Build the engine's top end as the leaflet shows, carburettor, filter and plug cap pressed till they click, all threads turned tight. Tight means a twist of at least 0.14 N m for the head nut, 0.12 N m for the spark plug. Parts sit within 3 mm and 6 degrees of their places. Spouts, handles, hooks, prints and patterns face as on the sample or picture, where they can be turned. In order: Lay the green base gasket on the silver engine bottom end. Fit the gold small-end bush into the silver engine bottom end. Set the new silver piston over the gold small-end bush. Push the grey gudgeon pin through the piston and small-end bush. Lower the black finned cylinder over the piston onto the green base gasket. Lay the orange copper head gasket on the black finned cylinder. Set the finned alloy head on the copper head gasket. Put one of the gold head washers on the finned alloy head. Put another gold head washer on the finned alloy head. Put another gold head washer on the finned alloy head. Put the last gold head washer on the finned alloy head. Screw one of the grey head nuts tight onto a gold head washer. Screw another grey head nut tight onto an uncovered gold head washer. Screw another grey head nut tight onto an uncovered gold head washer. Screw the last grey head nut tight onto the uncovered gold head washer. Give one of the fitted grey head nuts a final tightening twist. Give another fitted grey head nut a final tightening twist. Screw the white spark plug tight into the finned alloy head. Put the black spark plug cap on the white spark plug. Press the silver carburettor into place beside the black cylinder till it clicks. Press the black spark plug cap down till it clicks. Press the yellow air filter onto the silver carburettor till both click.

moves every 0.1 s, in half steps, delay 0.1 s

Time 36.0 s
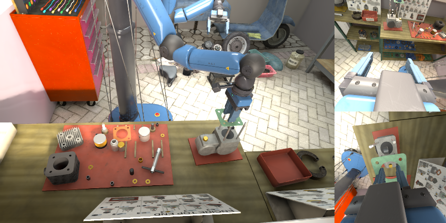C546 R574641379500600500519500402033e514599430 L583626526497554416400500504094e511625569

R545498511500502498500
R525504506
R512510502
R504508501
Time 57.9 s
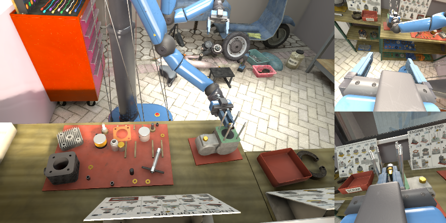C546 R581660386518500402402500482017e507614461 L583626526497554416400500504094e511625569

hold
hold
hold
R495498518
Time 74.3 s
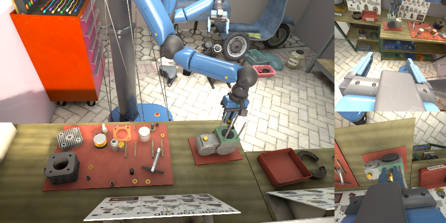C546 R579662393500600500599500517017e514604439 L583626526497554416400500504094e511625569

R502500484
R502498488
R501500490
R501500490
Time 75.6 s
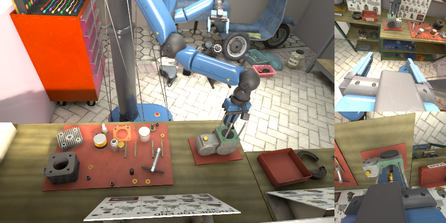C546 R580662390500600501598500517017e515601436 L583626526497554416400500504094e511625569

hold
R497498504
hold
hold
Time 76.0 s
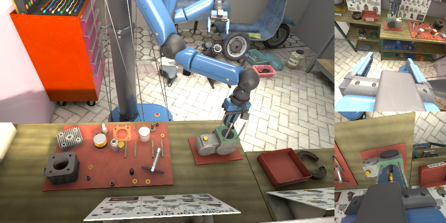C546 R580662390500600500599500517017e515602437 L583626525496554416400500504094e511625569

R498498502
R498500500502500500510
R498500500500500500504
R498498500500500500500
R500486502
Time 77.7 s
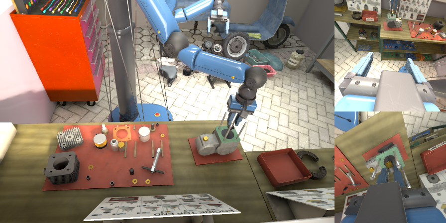C546 R581655384500600500598500482021e518598432 L583626526497554416400500504094e511625569

R500502500500576500500
R500500500500576500500
R500498500500576500520
R498500500500576500500
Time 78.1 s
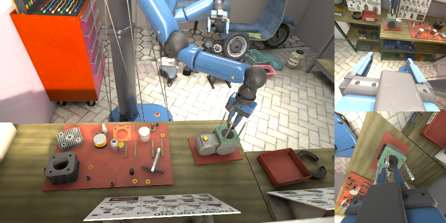C546 R581655384500600500572500430021e517598432 L583626526497554416400500504094e511625569

R498500500500572500500
R500500502500558500500
R500502502500540500500
R500512500500522500500
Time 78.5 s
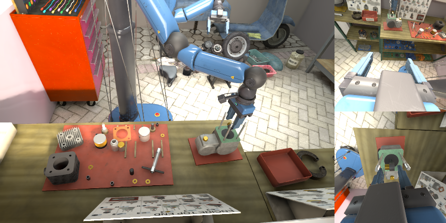C546 R581655384500600500527500404041e517598432 L583626526497554416400500504094e511625569

R500522500
R500526500
R500526500
R500522500
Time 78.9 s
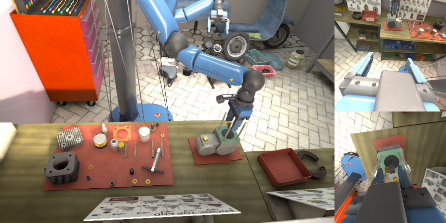C546 R581659384500600500517500401041e517598432 L583626526497554416400500504094e511625569

R500518498
hold
R500502498500500500460
hold
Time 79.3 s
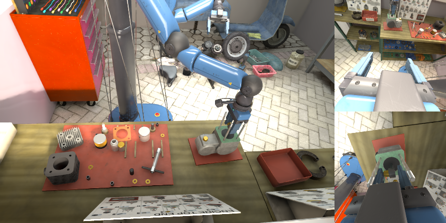C546 R581663384500600500517500402041e518597432 L583626526497554416400500504094e511625569

hold
hold
hold
hold
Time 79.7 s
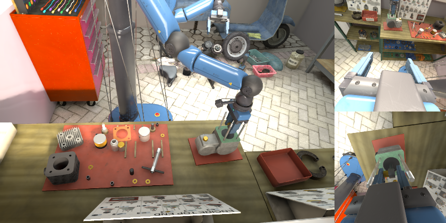C546 R581663384500600501517501402029e518597432 L583626526497554416400500504094e511625569

hold
hold
hold
R497498506
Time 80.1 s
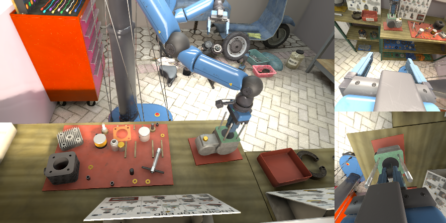C546 R581663383500600500518500402017e518597432 L583626525497554416400500504094e511625569

hold
hold
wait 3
R497498504
R500498500
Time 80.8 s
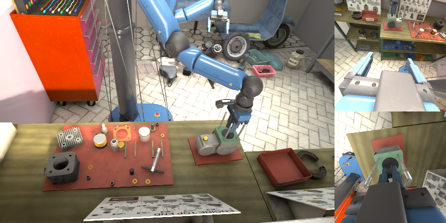C546 R581663383500600500518500402016e518597432 L583626525497554416400500504094e511625569

hold
hold
hold
R500498500500502500514
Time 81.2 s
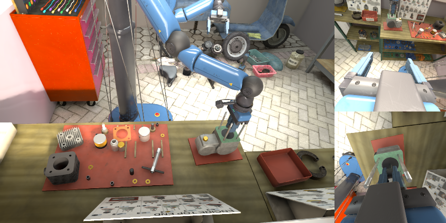C546 R581663383500600500518500402016e518596431 L583626526497554416400500504094e511625569

hold
hold
hold
R498498500
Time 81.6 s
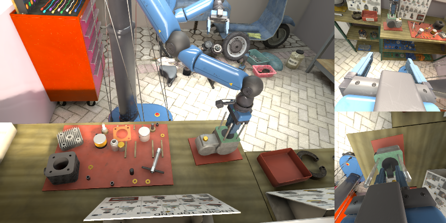C546 R581663383500600500517500402030e518596431 L583626526497554416400500504094e511625569

R498490500
R498480500
R500470502
R500460502
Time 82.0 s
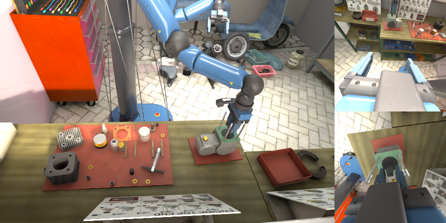C546 R581661383500600500517500401030e518597431 L583626526497554416400500504094e511625569

R500450500
R500442500
R500434500
R496432499
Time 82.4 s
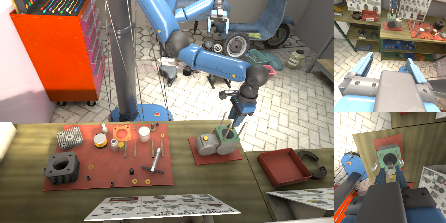C546 R581650383500600500517500401030e518597431 L583626526497554416400500504094e511625569

R480442497500498500500
R458460494500494500500
R432484492502492500500
R410502491500492500538
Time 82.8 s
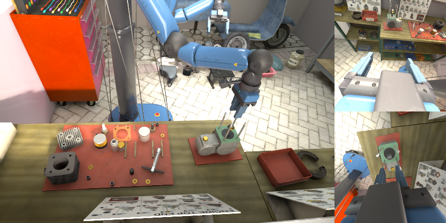C546 R577638382500600500519500402030e516598431 L583626526497554416400500504094e511625569

R400520492496490497500
R398532493494488497500
R399538497496488499500
R403542502500490500500
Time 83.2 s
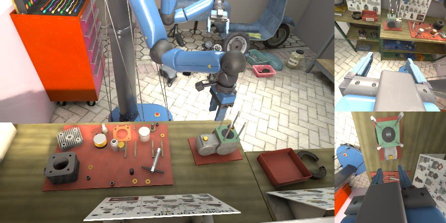C546 R556641380502600498527497404051e501609435 L583626526497554416400500504094e511625569

R404546506504490503500
R404548510505488507500
R403548512503488505500
R405548512502488502500
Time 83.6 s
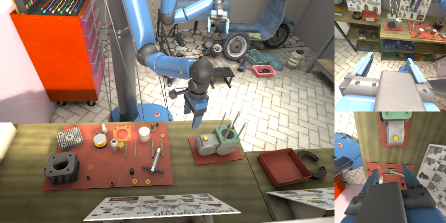C546 R534651381501600500535499406068e488618442 L583626526497554416400500504094e511625569

R407550517500488502500
R408550519500488502500
R416548520500488500500
R424546521500488500500
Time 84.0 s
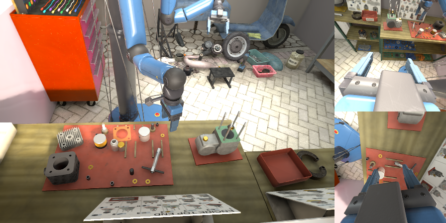C546 R513663385500600500544500410068e476623453 L583626526497554416400500504094e511625569

R432544522500488502500
R439540519500490502500
R449534517500492500500
R457530516500492500500
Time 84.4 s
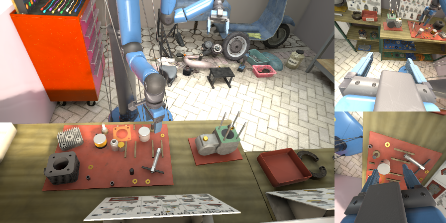C546 R497672389500600501552501414068e469625463 L583626526497554416400500504094e511625569

R466528513
R474524510498496502500
R487520506
R496516501500498500500
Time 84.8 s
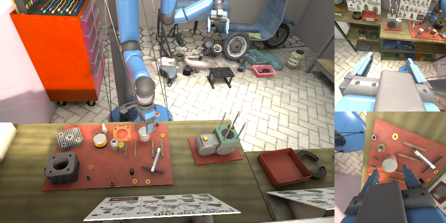C546 R489679392500600500556500417068e466625469 L583626526497554416400500504094e511625569

R500508500
hold
hold
hold
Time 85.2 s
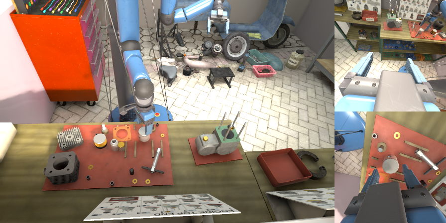C546 R489681393500600500556500417068e466625469 L583626526497554416400500504094e511625569

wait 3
R500512500500504500500
R500526498500506500500
R500530500
R500526500
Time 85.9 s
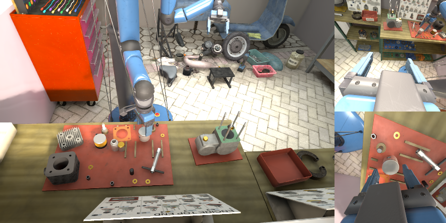C546 R489684392500600500554500416068e466625469 L583626526497554416400500504094e511625569

R500522500
R500518500
R500510500
hold
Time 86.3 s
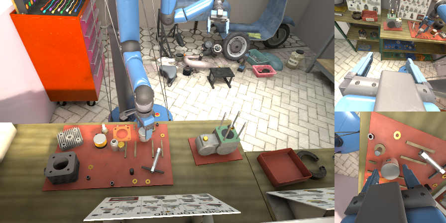C546 R489689392500600500554500416068e466625469 L583626526497554416400500504094e511625569

hold
R498500500500500500460
R498500500500500500460
R500500500500500500460
hold
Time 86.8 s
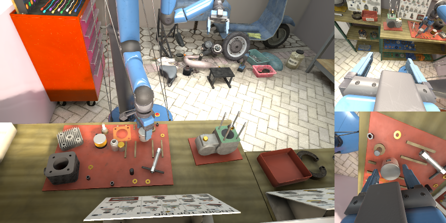C546 R488690392500600500554500416068e466625469 L583626526497554416400500504094e511625569

R500500502500500500460
R500500502500500500490
R500500500500500500490
R500500500500500500490
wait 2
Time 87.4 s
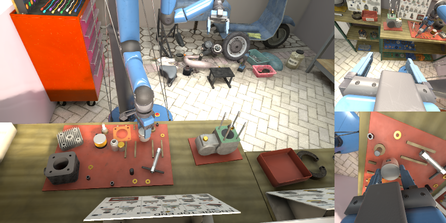C546 R489690392500600500554500416052e466625469 L583626526497554416400500504094e511625569

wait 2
R500490500
R500478500
R502468498
R507460493500498500500
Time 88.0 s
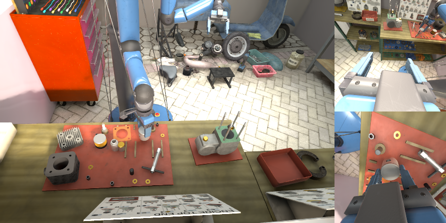C546 R489687392500600500554500416052e466625469 L583626526497554416400500504094e511625569

R519458483500492500500
R532462472500486500500
R544462464500482500500
R552458459500478500500
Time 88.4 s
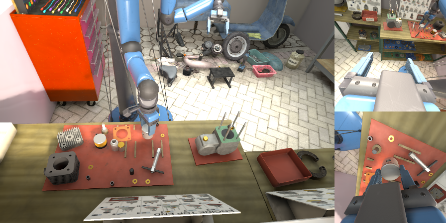C546 R494678388500600500560500420052e468625465 L583626526497554416400500504094e511625569

R563454457500476500500
R571450458500474500500
R576444463500470498500
R582442465500470498500
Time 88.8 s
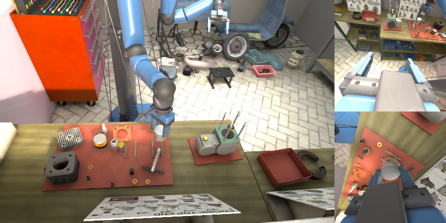C546 R509668378500600500575500434052e474623452 L583626526497554416400500504094e511625569

R585442470500470500500
R588442476500470500500
R587442482500470500500
R589442487500470500500
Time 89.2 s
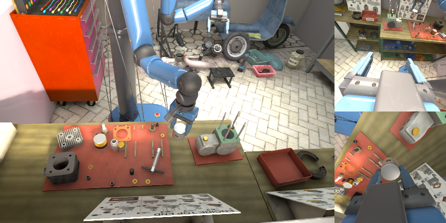C546 R528655372500600500588501453052e485617439 L583626526497554416400500504094e511625569

R590442493500470498500
R589440501500470498500
R588440507496470497500
R589442513493470495500
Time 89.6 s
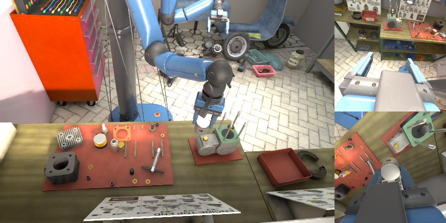C546 R548642371500600500597500475052e498609431 L583626526497554416400500504094e511625569

R584448518495470495500
R580456522497472495500
R571468525500474500500
R565478526503474505500
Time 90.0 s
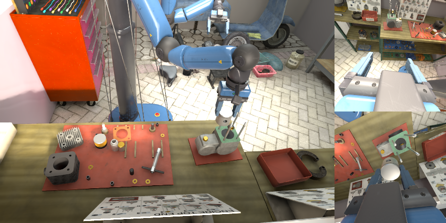C546 R567632376503600497600497498052e509602429 L583626526497554416400500504094e511625569

R557486526505478505500
R547492525504482503500
R536498519502486500500
R526504514500490500500
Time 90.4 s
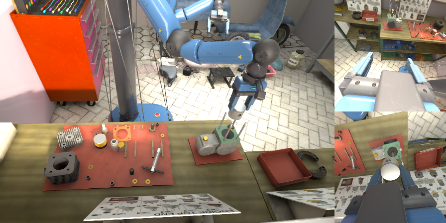C546 R579630381500600500599500514052e518595429 L583626526497554416400500504094e511625569

R513510508
R502512502
R498508500
hold
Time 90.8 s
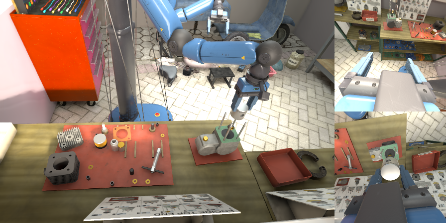C546 R581632383500600500599500517052e520593430 L583626526497554416400500504094e511625569

hold
hold
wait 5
R500514502
R500530502500498500500
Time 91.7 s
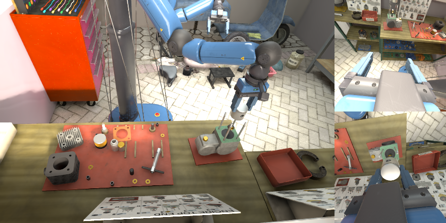C546 R581632382500600500599500517052e520594430 L583626526497554416400500504094e511625569

R498544502
R500548500
R500544500
R500536500
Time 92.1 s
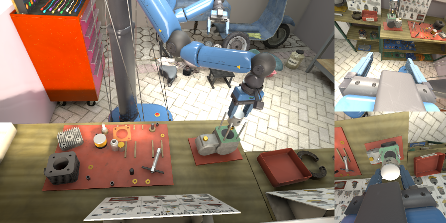C546 R581643383500600500598500518052e519595431 L583626526497554416400500504094e511625569

R500530500
R498524500
R498522500
R500522502
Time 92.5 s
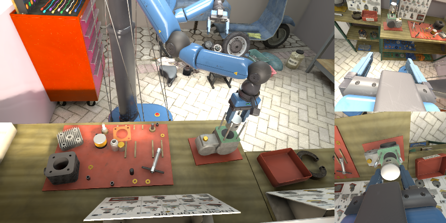C546 R581650383500600500598500518052e518596431 L583626526497554416400500504094e511625569

R500522502
R500522500
R500518500
R500514500
